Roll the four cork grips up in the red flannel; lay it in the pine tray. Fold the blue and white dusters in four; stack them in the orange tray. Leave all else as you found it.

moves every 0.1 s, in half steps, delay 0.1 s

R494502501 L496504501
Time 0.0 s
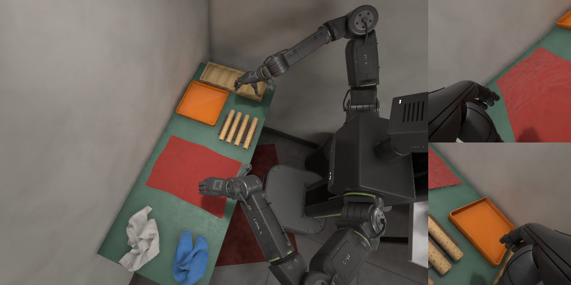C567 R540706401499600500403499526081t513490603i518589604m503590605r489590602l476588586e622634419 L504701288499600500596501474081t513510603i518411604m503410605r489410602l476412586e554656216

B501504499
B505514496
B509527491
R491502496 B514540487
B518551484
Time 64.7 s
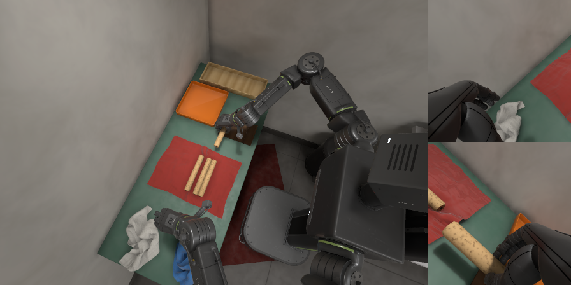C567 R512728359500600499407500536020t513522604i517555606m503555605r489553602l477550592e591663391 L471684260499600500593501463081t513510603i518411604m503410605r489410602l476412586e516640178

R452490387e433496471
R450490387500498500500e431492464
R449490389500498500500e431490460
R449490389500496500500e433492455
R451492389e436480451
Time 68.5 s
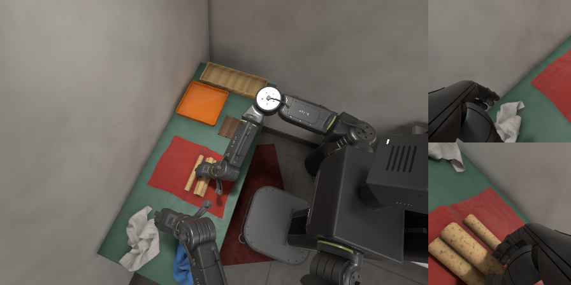C567 R491736307500600501406500534021t512521605i518554606m503555605r489554603l477550592e548665356 L471684260499600500593501463081t513510603i518411604m503410605r489410602l476412586e516640178

Rt500499500i500502500m500503500r500503500l500503500
Rt500498500i500503500m500503500r500503500l500503500
Rt500495499i500507499m500505500r500507500l500507500
Rt501497499i500505499m500503500l500511500
Rr500503499
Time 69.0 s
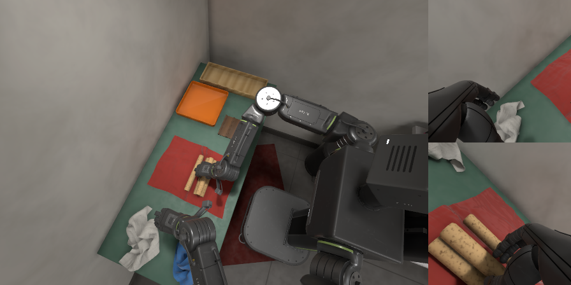C567 R491736307500600501406500534029t512518605i518559606m503559605r489559603l477555592e548665356 L471684260499600500593501463081t513510603i518411604m503410605r489410602l476412586e516640178

Rm500501500
Rt500501500
Ri500499500
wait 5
R496500499
R496496499
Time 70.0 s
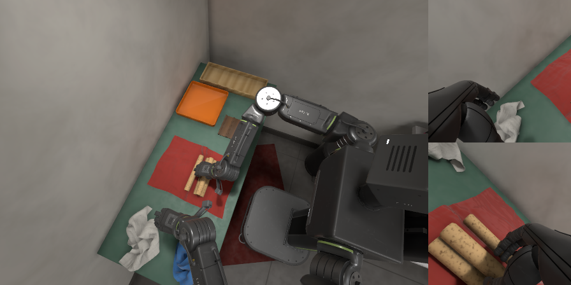C567 R491736307500600501406500534031t513517604i518561605m503561605r489562602l477563592e548665356 L471684260499600500593501463081t513510603i518411604m503410605r489410602l476412586e516640178

R496490499500500498500
R498484500e513470522
R503478503
R511472507498502500500
R519466513498504500500e527446540
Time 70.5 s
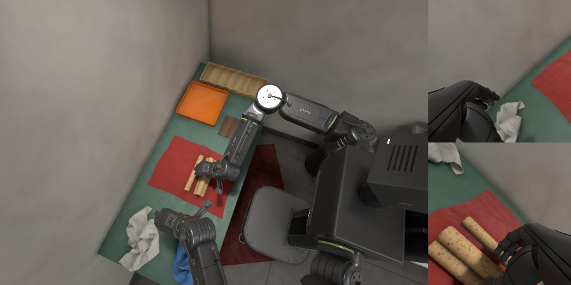C567 R491732308501600501406500534031t513517604i518561605m503561605r489562602l477563592e548663356 L471684260499600500593501463081t513510603i518411604m503410605r489410602l476412586e516640178

R525462516498506500500e530432538
R525464516
R519474513500504500500
R511486507
hold
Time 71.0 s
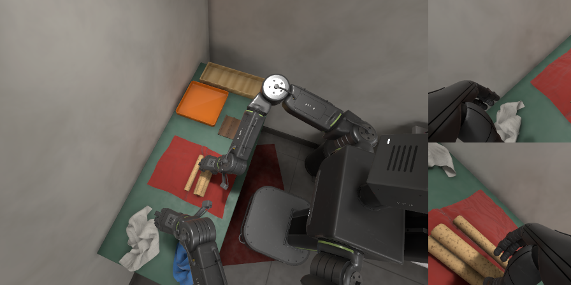C567 R497725311500600500407500537031t513517604i518561605m503561605r489562602l477563592e551655360 L471684260499600500593501463081t513510603i518411604m503410605r489410602l476412586e516640178

hold
hold
R501504502r500499500l500499500e518480521 L505514503t500497501i500504501m500504500r500504500l500503502
R509504504t500505499i499498500m500499500e519474521 L515526506t500491501i500509501m500509500r500510500l500507504
R520504509t500501500i500499500e525462525 L530544512t500488501i500513501m500512500r500512500l500509504
R530506513t500503500i500499500e530464530 L541556516t500488500i500512500m500512500r500512500l501510504
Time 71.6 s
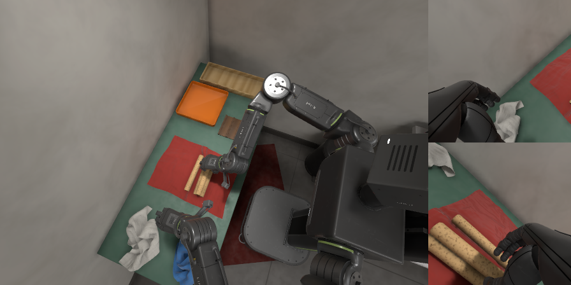C567 R498724311500600500407500537030t513518604i518561605m503561605r489561602l477563592e552653361 L472685260499600500593501463079t513507604i518416605m503415605r490415602l476415588e516640178

R535506515t500499501 L549564518t500489500i500511500m500512500r500512500l501509502
R537508515t500503500i500499500 L551566519t500489500i500511500m500512500r500512500l500511501
R537508515t500499500i500500501 L553568519t500487500i500511500m500512500r500512500l500513500
R537508515i500501500 L552568521500500498500t500497500i500501500m500501500r500505500l500506500
R537508515t500498500 L552568521t501485497i500507498m500504499r500505500l500504500
